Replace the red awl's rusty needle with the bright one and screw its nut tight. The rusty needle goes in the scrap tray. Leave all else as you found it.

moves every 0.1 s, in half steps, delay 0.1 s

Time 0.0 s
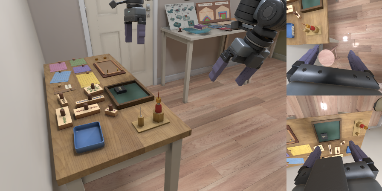C530 R489554453495598481552486416094e557508513 L562569388467591523593528522094e627521441

hold
B502501506
B506504521
B511507538
B514510551
B515510555
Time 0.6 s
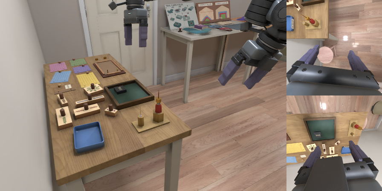C530 R491555438497598480559486420094e554508506 L569569380465591521591528529094e629521438

B514509550
B511507536
B505503518
hold
hold
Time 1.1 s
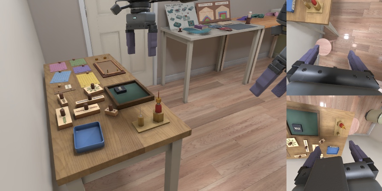C530 R497554414499598480569486429094e550508487 L582569367463591516586528541094e634521432

hold
hold
hold
R495496503498524498466 L482496508489526502466
R493490505495550495500 L464494515477554503500
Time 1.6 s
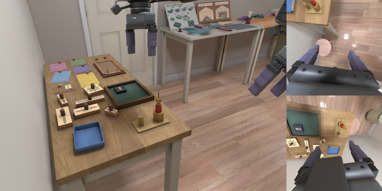C530 R496554415499598480567486427094e550508488 L582569368463592516588529538094e634521433

R490488508493564492500 L450492522469576504500
R490488508493568492500 L444488525462592504500e501500504
R488486508491570492500 L439488526462598506500
R488486508490570490500 L439488528464600505500
R490488508490570490500 L441488528466602505500
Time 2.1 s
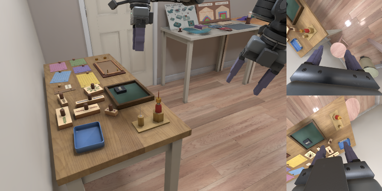C530 R493551417492597476510477403060e554512492 L567566374471595513583532453063e633520434

R491486506488570489500 L444488525468602506500
R490488508486570489500 L444488523471602504500
R488486508486568489500 L444488523471602502500
R488486508486568489500 L448490522473602502500
R488486508484568487500 L450490522475604503500
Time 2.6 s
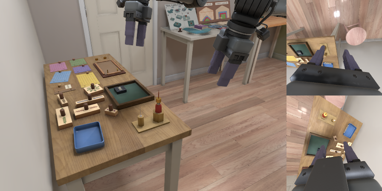C530 R491547419485595471446468422060e558515497 L551563381479597509502509400060e632520431

R490488508482568486500 L450490522477604501500
R491486506482566486500 L451490520479604502500
R488486508482566486500 L453490521481606502500
R488488508481566484500 L455490521482606500500
R488486508479566483500 L457492520484606501500
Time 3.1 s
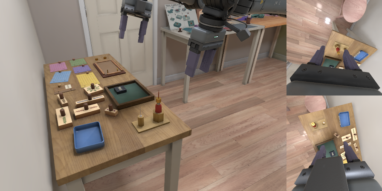C530 R488543421478592468407470478060e560517501 L538560387486599506416491446060e626518427

R489486506477566483500 L459492518486606499500
R490486508477566483500 L459492518486604499500
R490488508477564483500 L460490516488606499500
R491488506479558485500 L464490515490606500500
R491488504481548486500 L464492515490606500500e466480487
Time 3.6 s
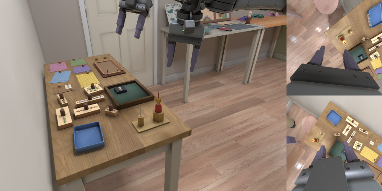C530 R485540423471589464410488542060e562518504 L526558392492600504411491545060e615513422

R495494503489526492500 L466494515490606498500e466478485
R500498502496508497500 L467494513492608498500
L468492514494608499500
L470492514495606497500e444450466
L471494512495606497500e434430445
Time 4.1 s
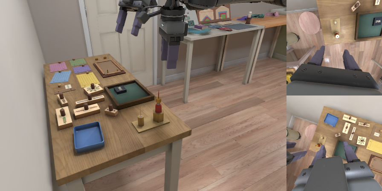C530 R484538424469587462418496558060e563518504 L517556396497600501494498600060e604506418

L472492508496606497500e437418438
L480494508499596496500e451428451
L486496507501580496500e465446470
L493500505500546498500e482472486
hold
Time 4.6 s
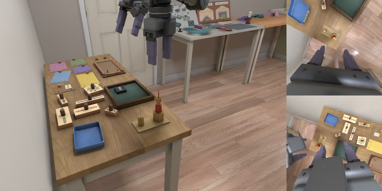C530 R484538424469587462418496558060e563518504 L511555399500600500573500569060e590488405

hold
R500502500
R500508500e500506498 L500506500e500506498
R500518500e500518498 L500518500e500518500
R500530500e498532500 L500532498e500532500
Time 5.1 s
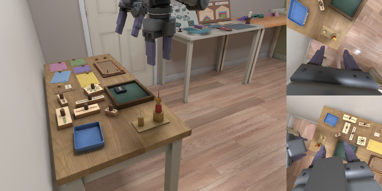C530 R484540424469587462418496557060e563519504 L511556399500600500574500567060e589487405

R500540500e498540500 L500542500e500540500
R500550500e502542500 L500550500e502544498
R500552500e504542501 L500552500e502542498
R500546500e502540500 L500546500e500540498
R500540500e500540500 L500538500e500540500
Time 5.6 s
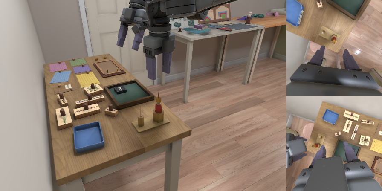C530 R484552424470587462418496557060e563529504 L511569399500600500574500567060e589497404

R500538500e500540500 L500538500e500540500
R500536500e498540500 L500538500e500540500
R500538500e498540500 L500538500e500540500
R500542500e500540500 L498540500e500540500
R500542500e500540500 L500540500e500540500
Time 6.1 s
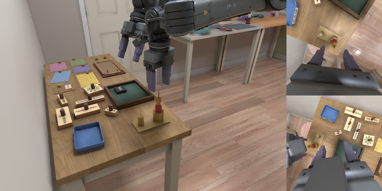C530 R484563424469587462418496557060e563540504 L511580399500600500574500567060e589508404

R500540500e500540500 L500540500e500540500
R500536500e498540500 L500538500e500542500
R500540500e500542500 L500540500e500542500
R500538500e498542500 L500538500e500542500
R500528500e494540499 L500530500e498540502
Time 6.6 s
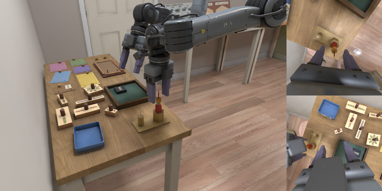C530 R484574424469587462418496557060e563552504 L511591399500600500574500567060e589520404

R500514500e496526499 L500516502e498524502
Le500508500
hold
hold
hold
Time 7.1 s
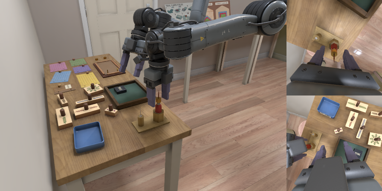C530 R484577424469587462418496557060e563557504 L511594399500600500574500568060e589525405

R500502500
L500500498500500500460
L500500498500500500460
L500500500500500500460
hold
L500500500500500500460
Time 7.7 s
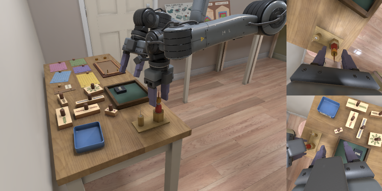C530 R484577424469587462418496557060e563557504 L511594399500600500574500568043e589525405

L500500500500500500464
hold
hold
L500500500500480500500e500498498
L500500500500438500500
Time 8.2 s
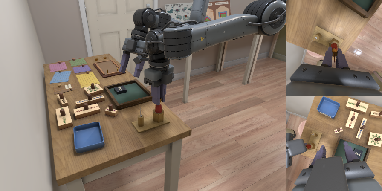C530 R484577424469587462418496557060e563557504 L511594399500600500572500569017e589525405

L500500500500406500500
L500500500500394500500
L500500500500394500500
L500500500500394500500
L500500500500394500500
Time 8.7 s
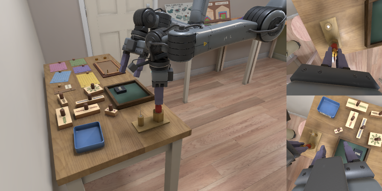C530 R484577424469587462418496557060e563557504 L511594399500600500490500600017e592530409

L500500500500392500500
L500500500500394500500
L500500500498394500500
L500500500498394500500
L500500500500394500500
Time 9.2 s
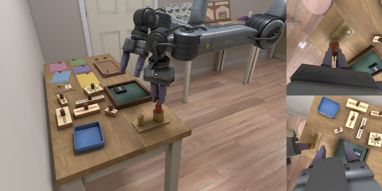C530 R484577424469587462418496557060e563557504 L511594399500600500410500543017e596537415

L500500500500394500500
L500500500500394500500
L500500498500394500500
L500500498500394500500
L500500500500394500500
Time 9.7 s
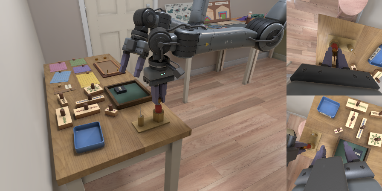C530 R484577424469587462418496557060e563557504 L511594399500600500416500445017e599541418

L500500500500394500500
L500500500500394500500
L500500500500394500500
L500500500500394500500
L500500500500394500500e484488507
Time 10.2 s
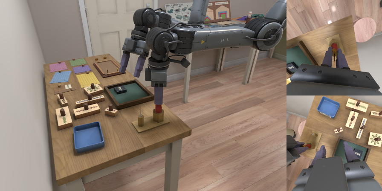C530 R484577424469587462418496557060e563557504 L511594399500600500503500400017e599541419

L500500500500394500500
L500500500500394500500
L500500500500394500500e493494503
L500500500500394500500e502502498
L500500500502394500500e502502500
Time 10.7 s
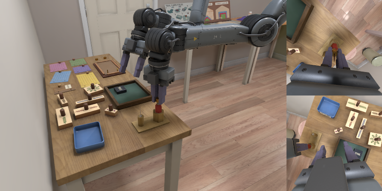C530 R484577424469587462418496557060e563557504 L511594399500600500587500450017e596538421

L500500500500394500500e500500500
L500500500500394500500e500500500
L500500500500394500500e500500500
L500500500500394500500e500500500
L500500500500392500500e500500500
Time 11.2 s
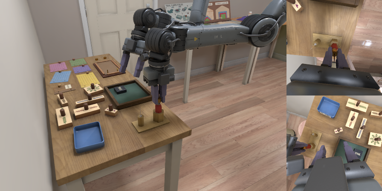C530 R484577424469587462418496557060e563557504 L511594399500600500588500548017e596538421

L500500500500392500500e500502500
L500500500500394500500e500500500
L500500500500394500500e500500500
L500500500500392500500e500500500
L500500500500412500511
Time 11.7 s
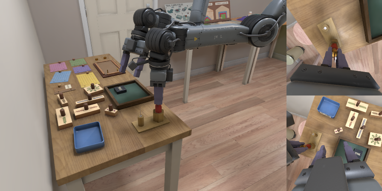C530 R484577424469587462418496557060e563557504 L511594399500600500505500600017e596538421

L500500500500456500500
hold
hold
L500500500500520500500
L500500500500562500500
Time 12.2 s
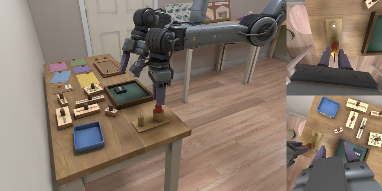C530 R484577424469587462418496557060e563557504 L511594399500600500477500597028e595538421

L500500500500594500500
L500500500500602500500
L500500500500602500500
L500500500500604500500
L502500500500604500500
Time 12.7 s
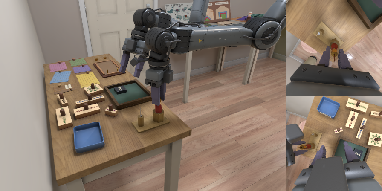C530 R484577424469587462418496557060e563557504 L511594399500600500561500579028e598540420

L500500500502602500500
L500500500502602500500
L500500500500602500500
L500500500500602500500
L500500500500602500500e492490490
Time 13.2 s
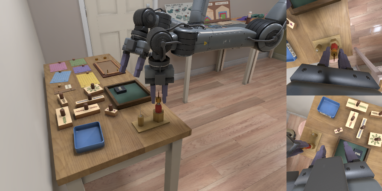C530 R484577424469587462418496557060e563557504 L511594399500600500600500492028e600541418

L500500500500604500500
L500500498500604500500
L500500500502602500500
L500500502502602500500
L498498502500602500500
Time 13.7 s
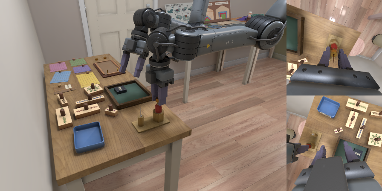C530 R484577424469587462418496557060e563557504 L511594399500600500548500412028e597539415

L500500500498602500500
L500500498500604500500
L500500500500602498500
L500498500500602498472
L500500500500602500500
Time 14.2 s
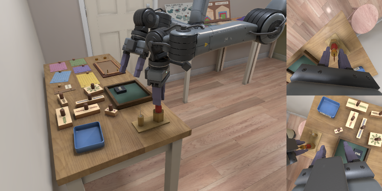C530 R484577424469587462418496557060e563557504 L511593399500600500453500412028e593532410

L500500498500582500500
L500500500500542500500
L500500502
hold
hold
hold
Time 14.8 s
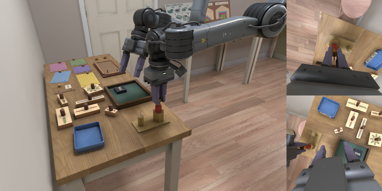C530 R484577424469587462418496557060e563557504 L511593399500600499417499444018e590527406

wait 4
L499502504
hold
hold
L500502502502456500500
L500502502502412500500
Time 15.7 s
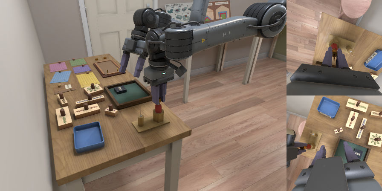C530 R484577424469587462418496557060e563557504 L511593399500600499420499440017e590527406

L502502502500396500500
L502502502500396500500
L502502500500396500500
L502502502502394500500
L500500502502394500500
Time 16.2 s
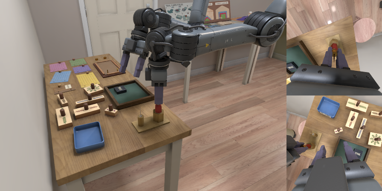C530 R484577424469587462418496557060e563557504 L511593399500600499504499400017e595535413

L500500502500396500500
L500500502500396500500
L500500502502396500500
L500500502502394500500
L500500502500394500500
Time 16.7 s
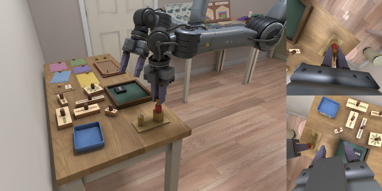C530 R484577424469587462418496557060e563557504 L511593399500600500586500449017e599540417

L500500500500396500500
L500500500500396500500
L500500500500396500500
L500500500500398500500
L500500500500398500500
